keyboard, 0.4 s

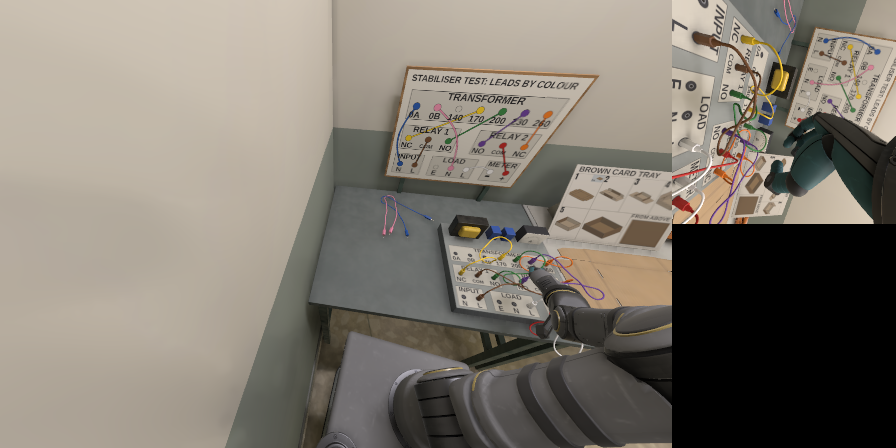R 577 567 266, 79 57 22, -26 0 97, 13, tips 15 22 91, 14 57 92, 6 37 63. Base. Camera 763, 0 77 64, 100 0 0

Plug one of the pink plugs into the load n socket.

> r1 s2 B 16 1 0.0
